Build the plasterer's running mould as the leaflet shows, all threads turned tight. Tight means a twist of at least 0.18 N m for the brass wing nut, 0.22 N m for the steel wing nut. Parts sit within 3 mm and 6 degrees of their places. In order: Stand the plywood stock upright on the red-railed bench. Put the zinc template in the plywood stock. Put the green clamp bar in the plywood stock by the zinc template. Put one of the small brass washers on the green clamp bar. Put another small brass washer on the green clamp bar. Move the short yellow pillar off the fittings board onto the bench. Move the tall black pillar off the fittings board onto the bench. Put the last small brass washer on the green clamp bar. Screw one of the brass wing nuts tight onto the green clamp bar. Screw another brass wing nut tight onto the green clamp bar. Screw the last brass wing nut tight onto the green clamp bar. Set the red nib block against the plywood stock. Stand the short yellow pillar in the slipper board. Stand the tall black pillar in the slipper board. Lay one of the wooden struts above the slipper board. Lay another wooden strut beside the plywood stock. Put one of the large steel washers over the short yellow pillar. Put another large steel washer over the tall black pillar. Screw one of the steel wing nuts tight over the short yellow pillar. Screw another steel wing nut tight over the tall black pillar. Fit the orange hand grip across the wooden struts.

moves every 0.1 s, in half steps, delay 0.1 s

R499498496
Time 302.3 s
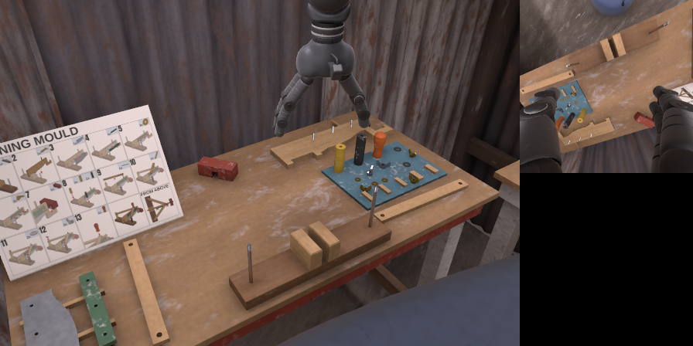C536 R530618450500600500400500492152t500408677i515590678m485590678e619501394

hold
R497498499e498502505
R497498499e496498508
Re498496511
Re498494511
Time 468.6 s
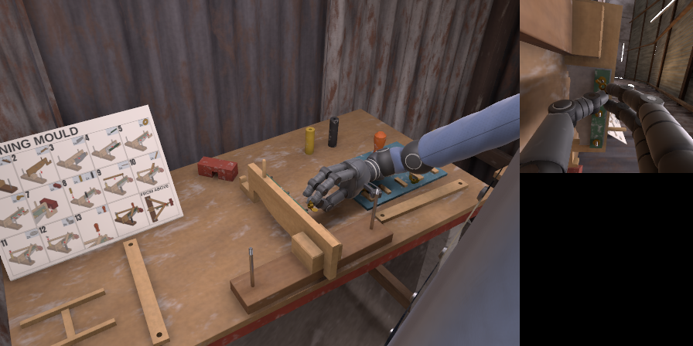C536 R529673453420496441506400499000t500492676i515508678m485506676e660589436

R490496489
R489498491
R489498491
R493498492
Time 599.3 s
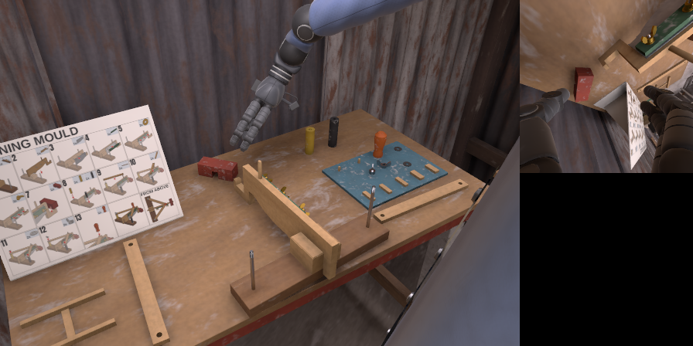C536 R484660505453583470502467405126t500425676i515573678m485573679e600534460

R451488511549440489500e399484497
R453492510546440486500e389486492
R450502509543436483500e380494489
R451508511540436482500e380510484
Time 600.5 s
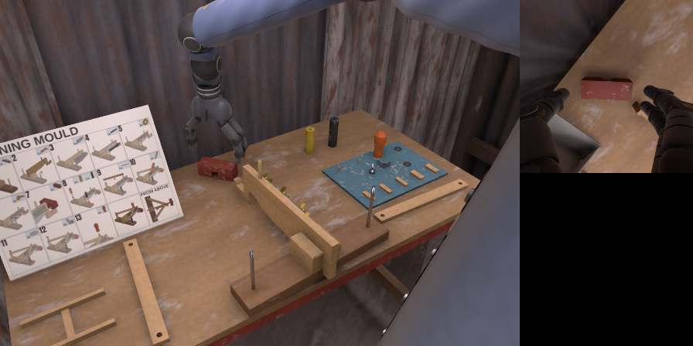C536 R465676512502600504594499467126t500425676i515573678m485573679e546543451

hold
hold
R499498496
hold
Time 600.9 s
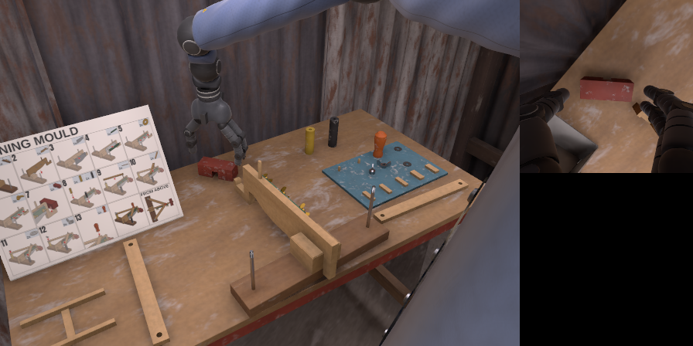C536 R465676512502600504594500466126t500425676i515573678m485573679e545543451

hold
R501498496
hold
R501498497
hold
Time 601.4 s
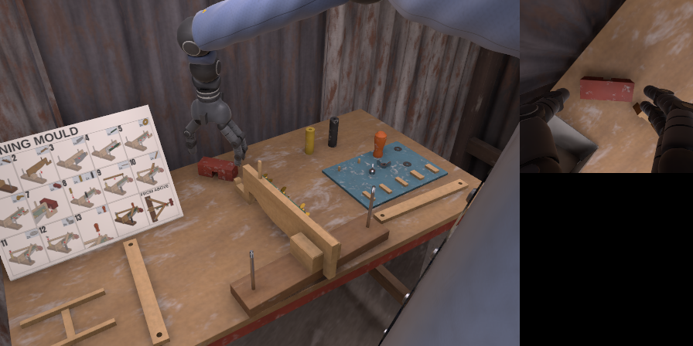C536 R465676512502600504594500466126t500425676i515573678m485573679e545543451

R499498496
R499512496502500499500
R501530496
R502534495
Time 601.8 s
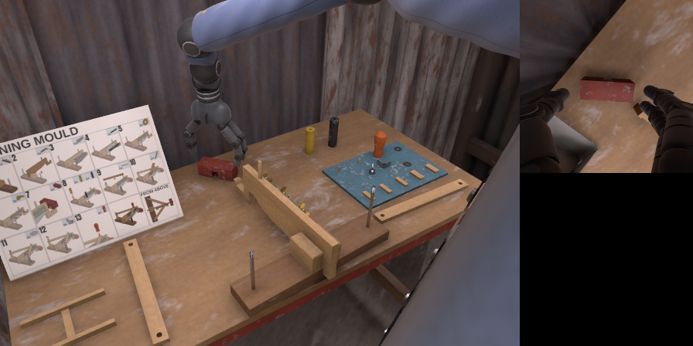C536 R465679512502600505594500466126t500425676i515573678m485573679e544545450

R501524497
R501522496
R501522496
R499520498
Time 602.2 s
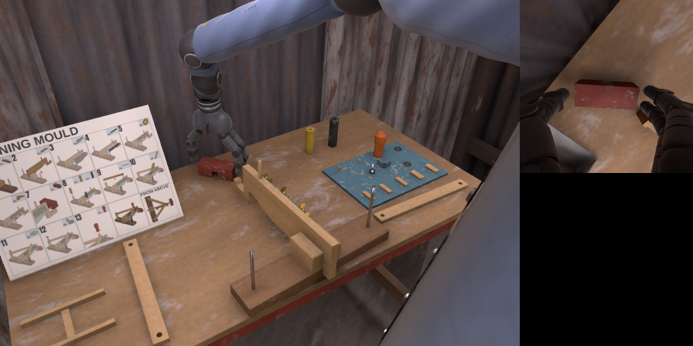C536 R465686512502600505594499466126t500425676i515573678m485573679e543550450

R499518498
R501514496
Rt500506500i500497500m500499499
Rt500508500i500494500m500496499
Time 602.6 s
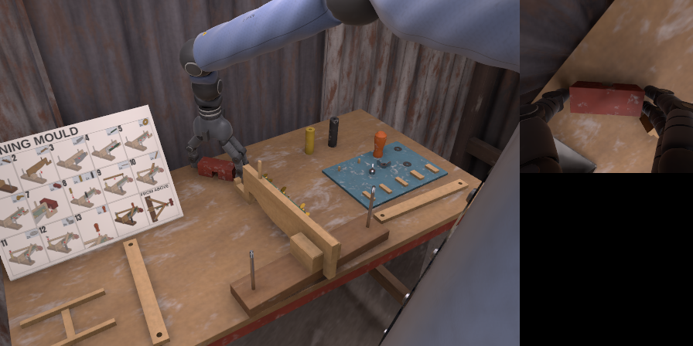C536 R465690512502600505594499466124t500426676i515573678m485573678e542552449

Rm500496500
Rt500502500i500494500m500494500
Ri500494500m500494500
Rt500501500i500494500m500495500
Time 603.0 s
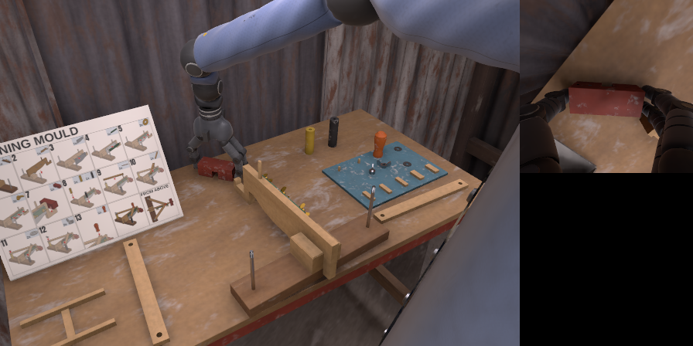C536 R465689512502600505594500466112t500432676i515567678m485567678e542552449

Rt500502500i500494500m500494500
Rt500503500i500494500m500494500
Rt500499500i500499500m500494500
Rt500508501i500494501m500494501
Rt500520501i500486501m500487501
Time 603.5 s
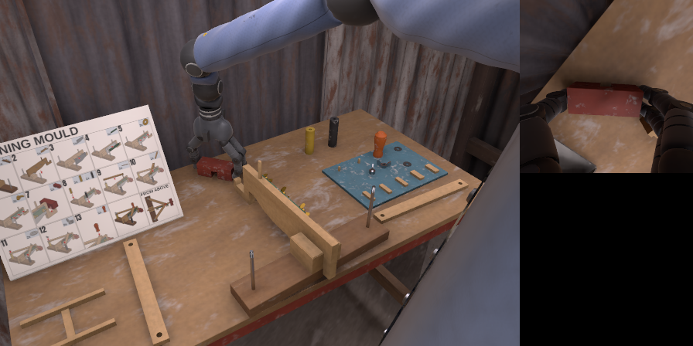C536 R465689512502600505594500466106t500433677i515561678m485561678e543552449

Rt500531499i500478500m500480500
Ri500477499m500478499
Rt500530498i500475499m500476499
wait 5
R501494497
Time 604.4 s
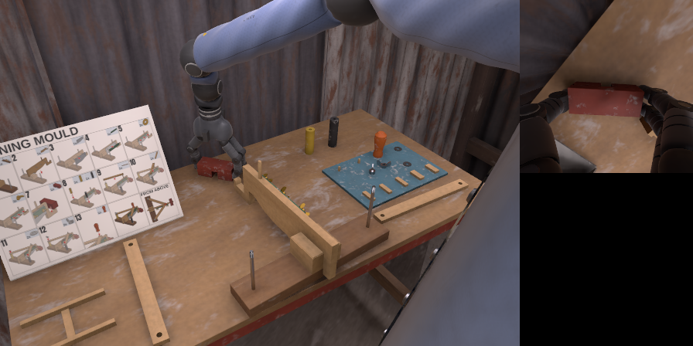C536 R465689512502600505594499466104t500435677i515561678m485561678e542552449

hold
hold
hold
R501478496
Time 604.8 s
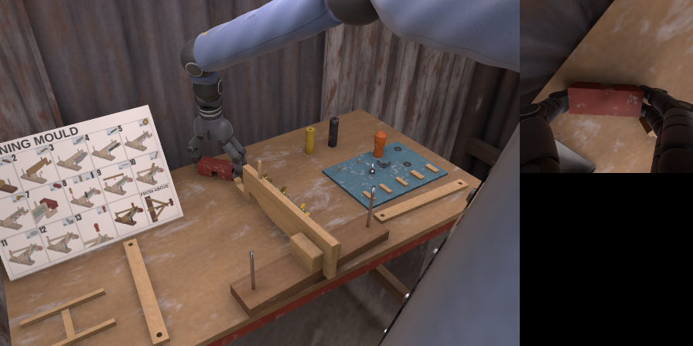C536 R465689512502600505594500466104t500435677i515561678m485561678e543552449

R501460496500498500500
R503444490500490500500
R511442483500478500500
R524450471500464500500e544468517
